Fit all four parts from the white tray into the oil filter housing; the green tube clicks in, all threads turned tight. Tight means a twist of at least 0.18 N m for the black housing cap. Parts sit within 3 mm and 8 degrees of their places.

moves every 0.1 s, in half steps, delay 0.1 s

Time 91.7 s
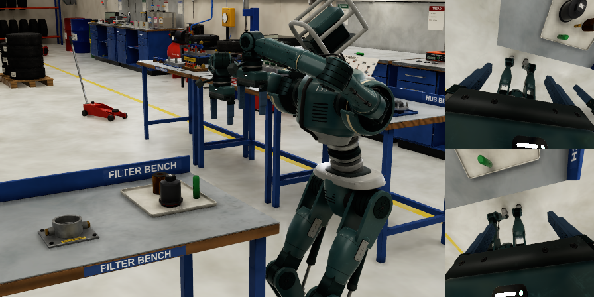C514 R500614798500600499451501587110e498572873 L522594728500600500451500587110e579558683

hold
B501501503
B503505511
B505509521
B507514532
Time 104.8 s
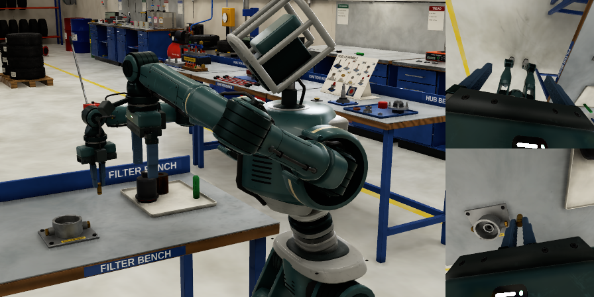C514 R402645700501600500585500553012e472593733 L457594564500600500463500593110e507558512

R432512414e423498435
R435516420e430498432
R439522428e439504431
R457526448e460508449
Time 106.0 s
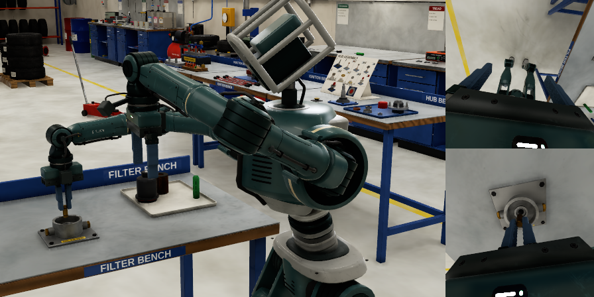C514 R383654676500600500585500553012e449595711 L457594564500600500463500593110e507558512

R503536501
R503534501
R500530500
R500526500
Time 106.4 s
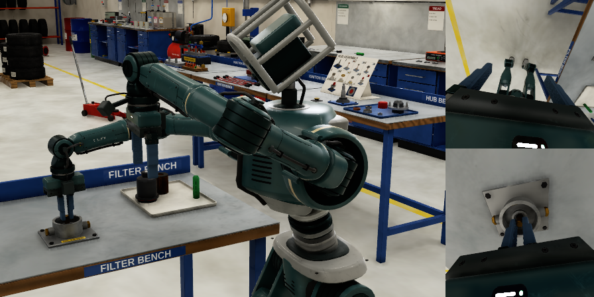C514 R384662677500600500585500553012e450598711 L457594564500600500463500593110e507558512

R500522500
R500514500
hold
hold
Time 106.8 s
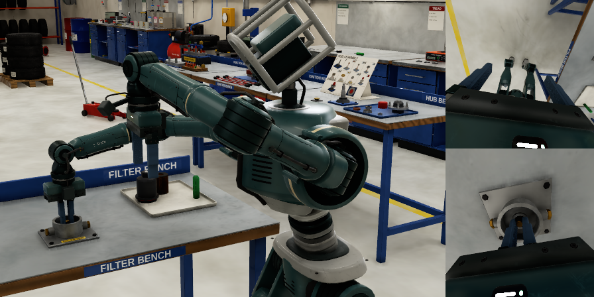C514 R383666677500600500585500553012e449600711 L457593564500600500463500593110e507558512

hold
R500500500
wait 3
R500502500500500500510
hold
hold
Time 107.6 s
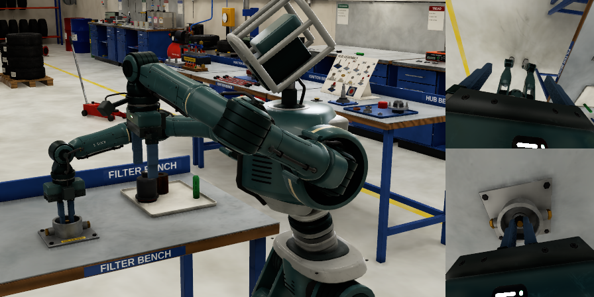C514 R384666677500600500585500553019e449600711 L457594564500600500463500593110e507558512

hold
R500492500
R500472500
R504448503
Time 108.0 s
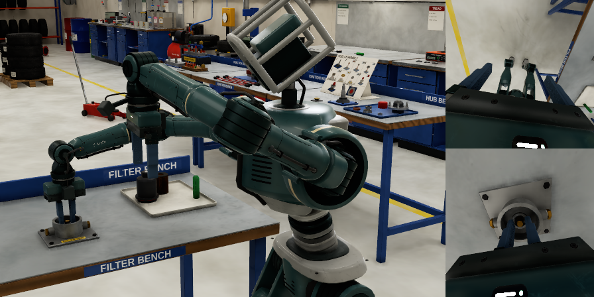C514 R383665677500600500585500553022e449599711 L457594564500600500463500593110e507558512

R512424509
R527418524500500500522
R551436547
R571462566
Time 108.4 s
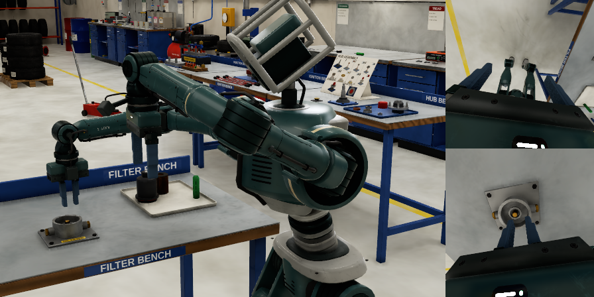C514 R388650680500600500585500553027e452595715 L457594564500600501463500593110e507558512

R580480574
R583490575
R585496574
R585496574
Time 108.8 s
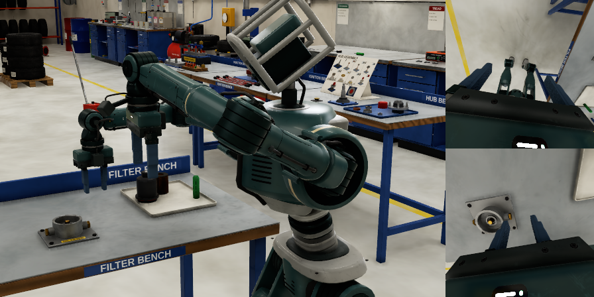C514 R405646696499600500585500553044e468593731 L457594564500600501463500593110e507558512

R583498575
R584498577
R583498575e599498534
R583496575e601500526
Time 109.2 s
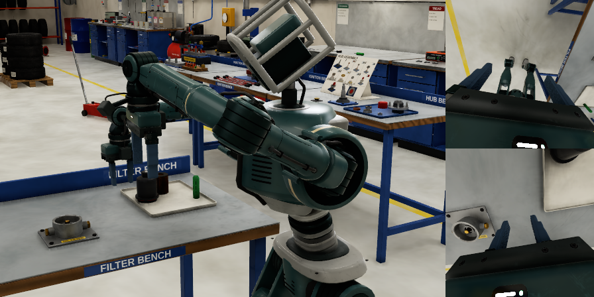C514 R422645712499600500585500553044e489591741 L457594564500600501463500593110e507558512

R582496573499500498500e601500517
R583498575e602496510
R583498575e600502504
R584496577
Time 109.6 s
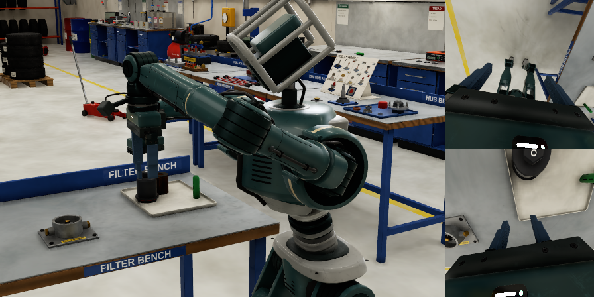C514 R438645726500600500585500553044e511591745 L457594564500600501463500593110e507558512

R583498575
R586498576e590496484
R586498576e585502480
R582502573e571506479
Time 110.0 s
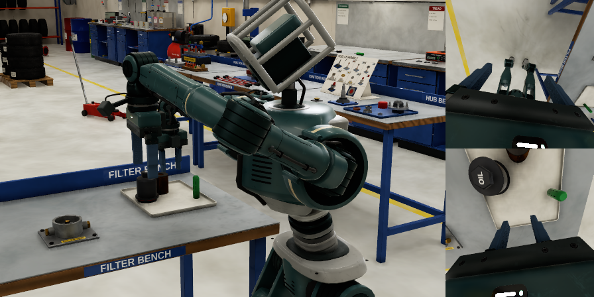C514 R458644744500600500585500553044e531591743 L457594564500600501463500593110e507558512

R578508571499500498500
R568514561
R547520543
R524520523
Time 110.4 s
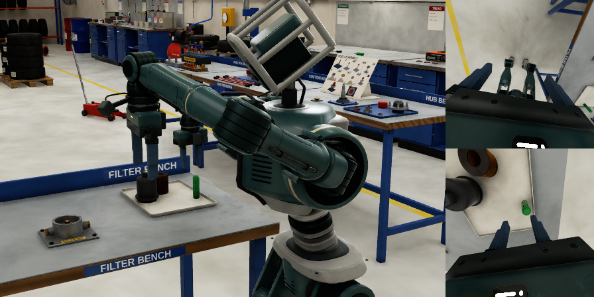C514 R472646757500600499585500553044e545591739 L457594564500600500463500593110e507558512

R509512509
hold
R500500500
hold
R500508500500500500496
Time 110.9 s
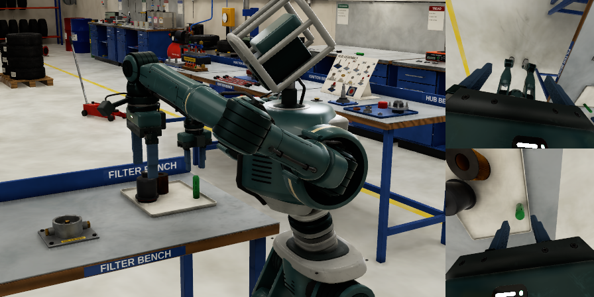C514 R475648760500600500585500553044e547592738 L457594564500600500463500593110e507558511

R500524500e500514500 Le502500499
R500544500e498520501 Le502500499
R500564500e498518501
R500570500e494522501
